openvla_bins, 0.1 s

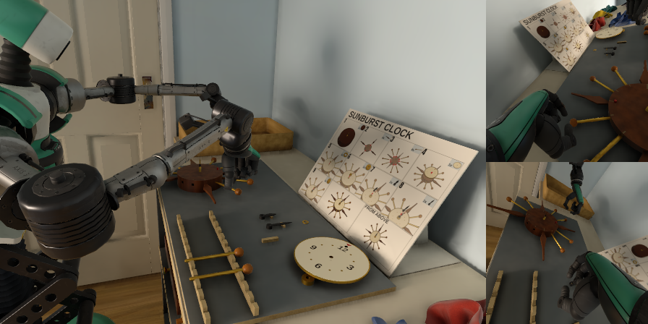R -26 60 818, -8 93 35, 24 -32 92, 7, tips 18 31 107, 18 63 108, 6 43 74, -10 40 66, -22 39 60. L -40 -41 1195, -14 98 11, -92 -17 35, 7, tips 17 -31 107, 18 -63 108, 7 -44 74, -10 -40 66, -21 -39 60. Base. Camera 457, 3 -94 -34

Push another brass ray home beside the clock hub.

130 135 108 128 115 122 19 128 128 128 128 128 128 128 128 128 128 128 128 128 128 128 128 128 128 128 128 128 21 128 128 128 128 128 128 128 128 128 128 128 128 128 128 128 128 128 128
